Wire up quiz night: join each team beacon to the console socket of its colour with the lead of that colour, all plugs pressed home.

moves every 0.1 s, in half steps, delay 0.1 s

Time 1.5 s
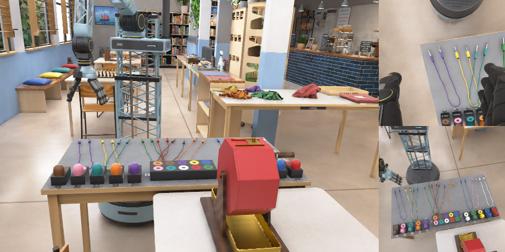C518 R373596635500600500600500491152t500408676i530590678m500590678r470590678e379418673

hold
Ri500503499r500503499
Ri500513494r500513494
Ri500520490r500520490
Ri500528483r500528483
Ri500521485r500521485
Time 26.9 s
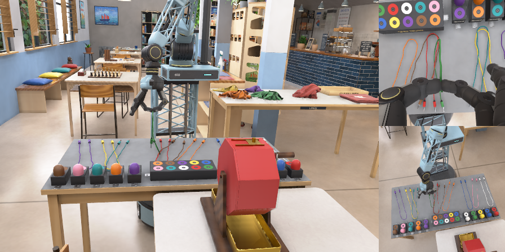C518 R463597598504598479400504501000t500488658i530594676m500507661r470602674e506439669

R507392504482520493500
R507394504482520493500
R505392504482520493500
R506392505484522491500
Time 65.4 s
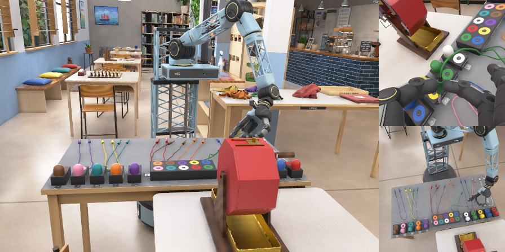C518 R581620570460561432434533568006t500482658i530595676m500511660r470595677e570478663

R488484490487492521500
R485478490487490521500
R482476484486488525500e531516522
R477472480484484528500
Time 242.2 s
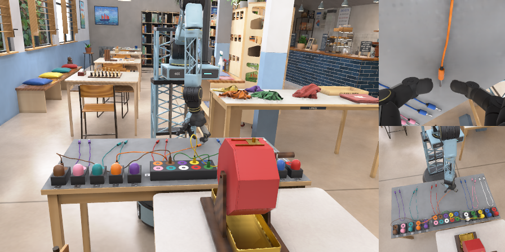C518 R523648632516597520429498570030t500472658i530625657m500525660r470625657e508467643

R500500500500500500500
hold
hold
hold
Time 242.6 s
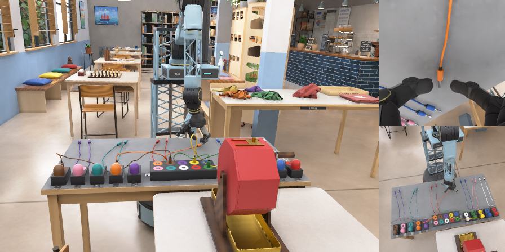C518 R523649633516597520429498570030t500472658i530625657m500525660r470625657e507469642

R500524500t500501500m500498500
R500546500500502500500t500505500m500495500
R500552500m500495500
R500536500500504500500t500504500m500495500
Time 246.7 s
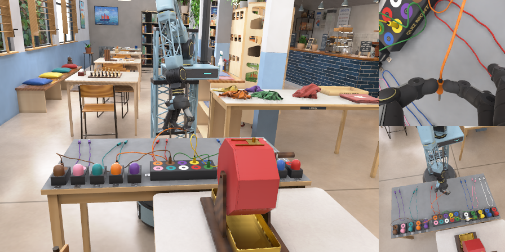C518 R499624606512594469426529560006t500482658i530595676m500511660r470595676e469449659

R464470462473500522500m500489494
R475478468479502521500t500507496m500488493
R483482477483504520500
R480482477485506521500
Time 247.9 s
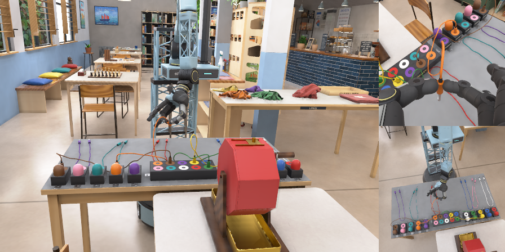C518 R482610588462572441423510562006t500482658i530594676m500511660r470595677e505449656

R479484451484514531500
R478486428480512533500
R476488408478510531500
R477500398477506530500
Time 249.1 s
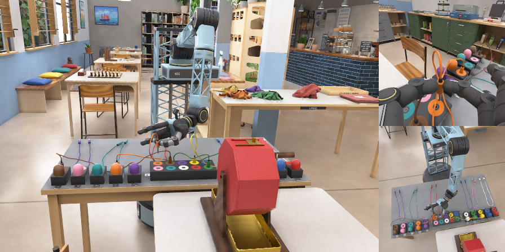C518 R472627552434528430428499569006t500482658i530594676m500511660r470595677e525499631

R503522497t500505498m500491495r500499500
Rm500492496
Rt500504499i500501500m500493497r500501499
Ri500502500r500502499
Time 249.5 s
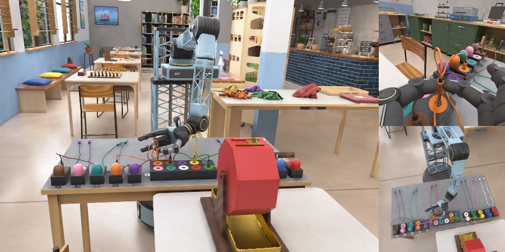C518 R473631551433526430428499569006t500482658i530594676m500511660r470594677e525502630

R500504500t500505497i500504498m500491495r500505498
R501512498t500509495i500505498m500485491r500506497
R503520497t500512493i500502499m500480488r500503499
R503526497i500499500r500499500
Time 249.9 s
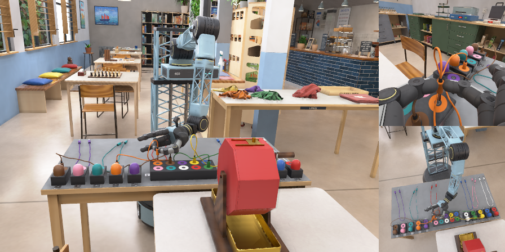C518 R473632551433526430428499569006t500482658i530598675m500511661r470598675e525503630

R500526500t500515492i500497501m500477485r500497501
R499526502t500517490i500497501m500474482r500497501
R502528501t500519488i500498501m500471478r500498501
R503530503t500521486m500468475
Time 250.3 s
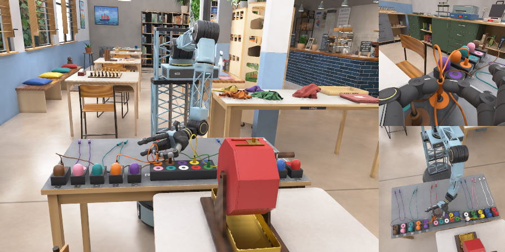C518 R472637550433526431428500569005t500482658i530596675m500511661r470596675e525509629

R502534504t500523484m500465471
R500536503t500524484m500463470
R500538503
R500532503r500499500
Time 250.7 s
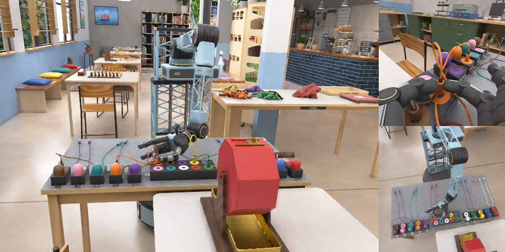C518 R473641550433526431428500570005t500483657i530595676m500511661r470595676e525512628

hold
hold
hold
R500520503502498501500
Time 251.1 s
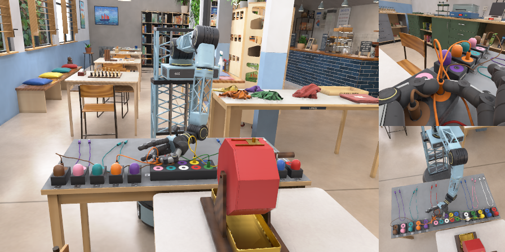C518 R473642550433525430428500569005t500483657i530595676m500511661r470594676e525513628

R500518503t500523485m500464471r500501500
R500510503t500513498i500508496m500477489r500509496
R500502503t500488514i500520489m500509511r500522488
R499500502t500471517i500527482m500530515r500522487
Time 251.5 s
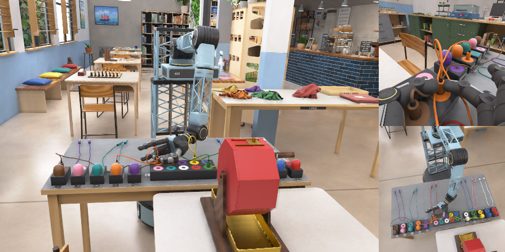C518 R473642551433526430428500569005t500483659i530600674m500511662r470600674e525513628

Rt500467514i500519487m500536513r500516489
Rt500473507i500512491m500532508r500512490
R503490503t500489502m500514503
R514472512t500499499m500504501r500505496e518472510
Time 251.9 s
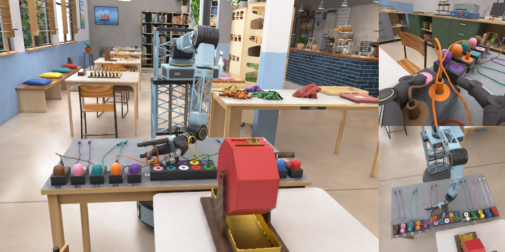C518 R472642551433526430428499569068t500453676i530623658m500544677r470620661e525513628

R526450525503500500500t500502499m500499500
R540432542511500499500
R548424555520498499500
R556426564527496497500
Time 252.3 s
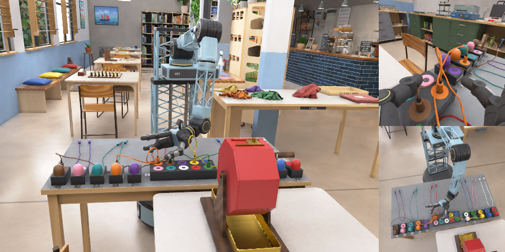C518 R477634555434528431427497568075t500450676i530623658m500548678r470625657e529502631

R558436568531492492500
R555456565530486486500
R544476562528482482500
R535492551527480481500
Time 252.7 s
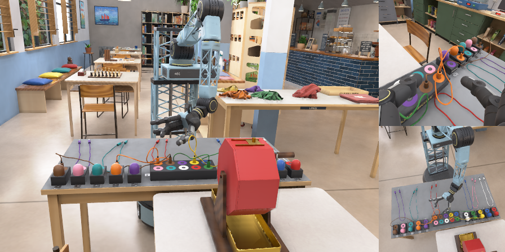C518 R490621570442547433421489561075t500450676i530623658m500548678r470625657e528474643

R527498542523482483500
R519502533517484486500
R519504530515486486500
R524506536517484483500
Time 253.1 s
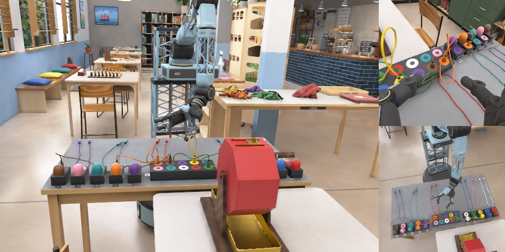C518 R496621578456562434413490549075t500450676i530623658m500548678r470625657e521464647

R530508545523480480500
R532508551528478477500
R534510553528480477500
R537508553530482478500
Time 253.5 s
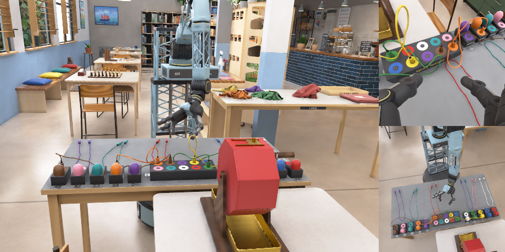C518 R502622586472574439407495538075t500450676i530623658m500548678r470625657e514458650

R536510550528482479500
R530506542524486484500
R521506534520490486500
R525506535522490487500
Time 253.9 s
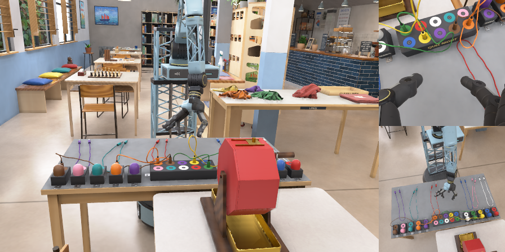C518 R510624597490587452403503526075t500450676i530623658m500548678r470625657e504451654

R533510544527490487500
R544512556532486488500
R550514564535486487500
R547512564533486492500
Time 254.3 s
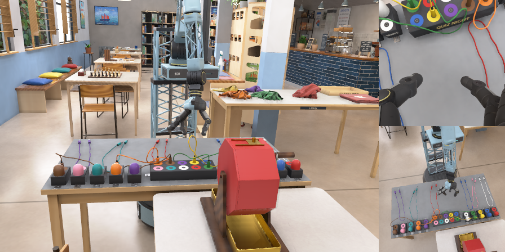C518 R518627607501595469402508519075t500450676i530623658m500548678r470625657e505449656

R543512558530488496500
R538510548524490500500
R534510543520492501500
R539510550520488504500e573508513
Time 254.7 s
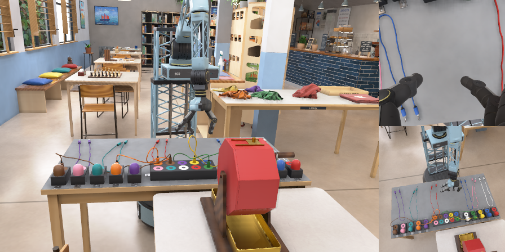C518 R527629618506599487401508513075t500450676i530623658m500548678r470625657e518449658

R549514563523484507500e580512514
R558516576525480511500e594516520
R566518586525476514500e603520525
R566524589523472517500e609526530
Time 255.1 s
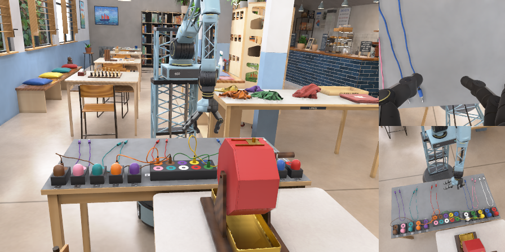C518 R537632632502600504400502502075t500450676i530623658m500548678r470625657e536452662

R562530585518472518500e613534534
R545536570514480515500e592538521
R524542552508490509500
R505534528503496503500
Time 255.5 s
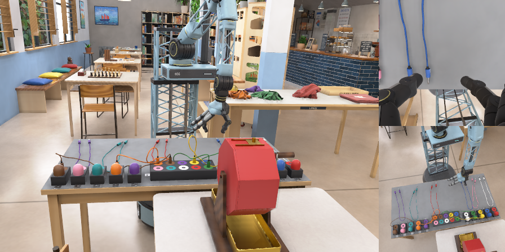C518 R548637647490598514401492486075t500450676i530623658m500548678r470625657e552457666

R501518511
hold
hold
R498500499
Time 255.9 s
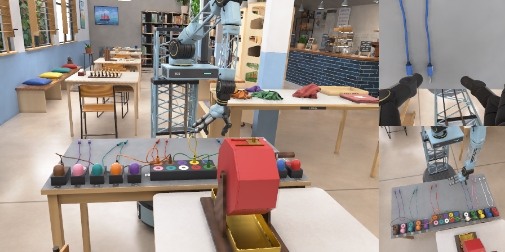C518 R549642651489598515402491484075t500450676i530623658m500548678r470625657e556461665

hold
hold
hold
R498500499
hold
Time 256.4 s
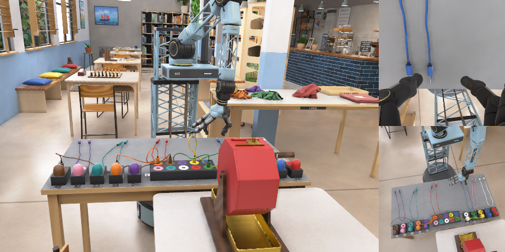C518 R549642650489598515402491484075t500450676i530623658m500548678r470625657e555461665

hold
hold
R500518503
R500538503500502500500
R499548502
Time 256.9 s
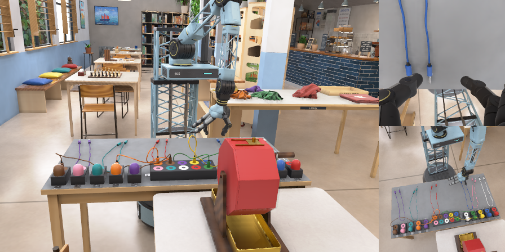C518 R549643650489598515402491484075t500450676i530623658m500548678r470625657e555462664

R497540500500502500500
R494526500
R489514498
R481506497
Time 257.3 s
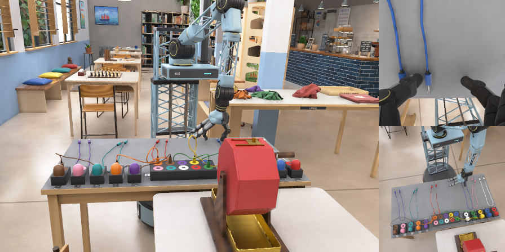C518 R548651651489598516401491485075t500450676i530623658m500548678r470625657e557469659

R476502498
R474502496
R475502495
R483502498t500502500
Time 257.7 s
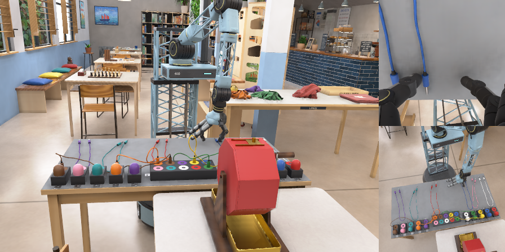C518 R544652650490598516401492485076t500449676i530623658m500548678r470625657e552469656

hold
hold
hold
R506502502501500498500t500504498m500496497
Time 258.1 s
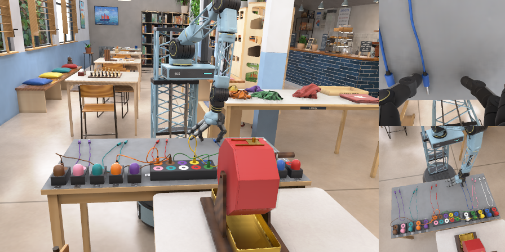C518 R542652650490598515401492485075t500449676i530623658m500548678r470625657e552469656

R513502503502500494500t500507493m500493492
R517510504502500491500t500509488m500491487
R516518506501500490500t500510484m500491485
R515522507t500510488m500491490
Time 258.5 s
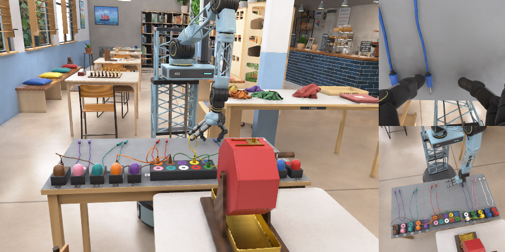C518 R545653650494598517401496485057t500458668i530623658m500538668r470625657e547471652

R513518506t500508493m500490495
R512512505m500490499
R509508502t500503499m500493499
R506506500t500503501m500495500
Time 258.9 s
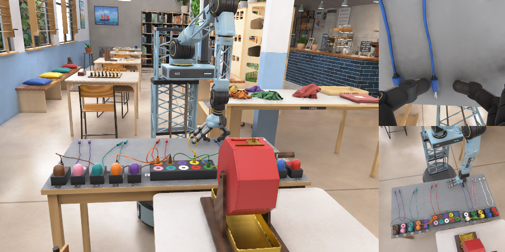C518 R548656651496599516401498485035t500468656i530623658m500526660r470625657e548473651

R506504500t500505502m500495500
R507502501t500506501
R507502501m500498500
R504500501t500504500
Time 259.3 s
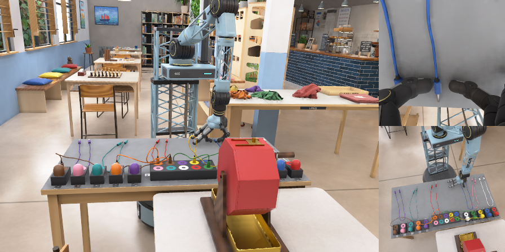C518 R549657651496599516401498485026t500472658i530623658m500522660r470625657e548474651

R502500501t500500499m500497499
Rt500505497i500499501m500490495r500497503
Rt500509495i500495504m500483491r500493506
Rt500501501i500502498m500503502r500500499
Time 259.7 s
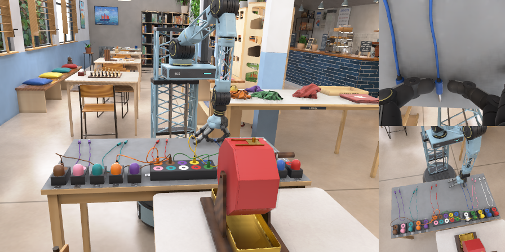C518 R549657652496599516401498485015t500476657i530623659m500515657r470623658e549474651

R502502501500498500500t500500502m500504504
R504504501500494500500t500498502i500502498m500503504r500504497
R506506500500490500500t500501499i500496503m500495499r500498502
R503504500500488500500t500504499i500493506m500491497r500493506
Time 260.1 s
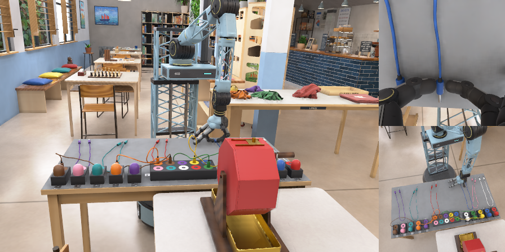C518 R550658652495599516401498483013t500479657i530624658m500515659r470624657e550475652

R502504501t500504499i500492506r500493506
R500504500501496498500m500494498r500492506
R500504500501498498500t500504499i500492506r500492506
Rm500494498r500492506
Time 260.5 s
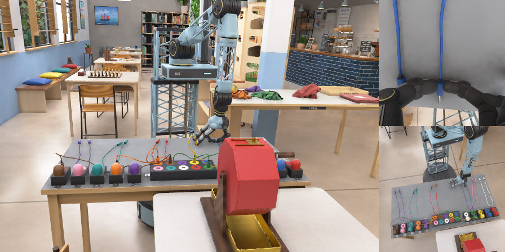C518 R550658652494599516402498478008t500480656i530621659m500511659r470615665e552475652

Rt500504499i500492506r500492505
Rt500504499m500493497r500492505
R500500500r500492505
R500496500i500492506r500492505
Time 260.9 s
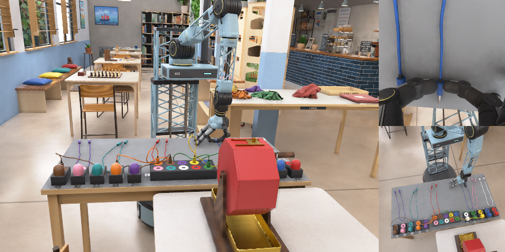C518 R550658652493599516402497478007t500481657i530620660m500511659r470608670e553475653

R499486502
R499478502i500492506
R499470502i500492505
R498464499i500492505
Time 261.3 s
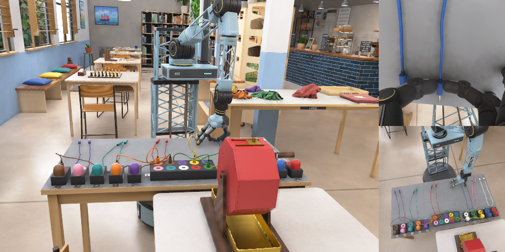C518 R550655652494599516403498478007t500481657i530612667m500511659r470601674e551471654

R500470500i500492505r500499500
R500484500i500492505
Ri500492504r500498500
Ri500491504r500497501
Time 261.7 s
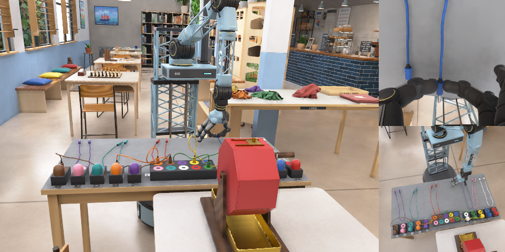C518 R550650652495599516402498478007t500481657i530602673m500511659r470599674e550467656

Rr500496502
R503496497t500505498i500497502m500492496
R514480480492502503500t500506498m500490495
R530460462484506507500t500506497
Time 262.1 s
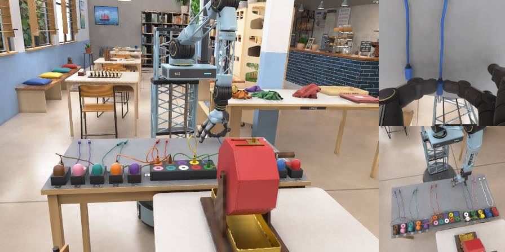C518 R550649651495599516402498478007t500481657i530595676m500511659r470595676e551466658

R544444448474506506500t500507497i500499500m500489494
R548440444469504502500
R538454453470500498500
R526470467475496495500
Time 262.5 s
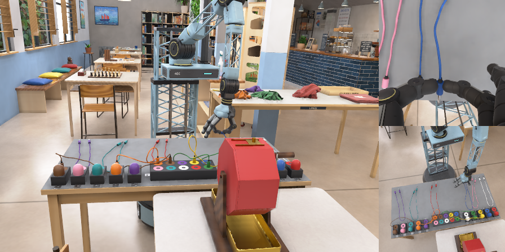C518 R558639640492600499402492483006t500481657i530594676m500511659r470595676e562457673

R519482472477494493500
R520484470477494490500
R525482468476494488500
R527480465476494485500
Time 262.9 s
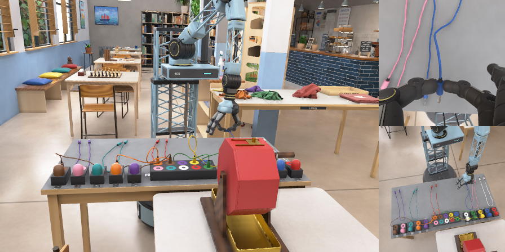C518 R563635634497598482402494480006t500481657i530594676m500511659r470595676e561454675

R524480466479496485500
R522482469483498486500e466490484
R526480464485496484500e460492479
R531476458484496481500e454492474
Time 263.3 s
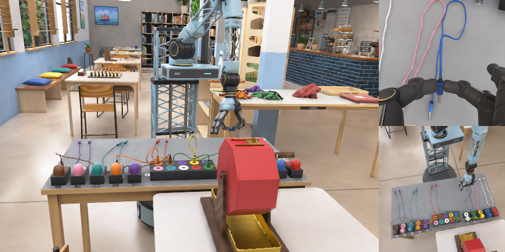C518 R567631627506595470402500478006t500481657i530594676m500511659r470595676e556453673

R527478460484496481500
R523482467486498485500
R527482465485496484500
R532478459482496482500
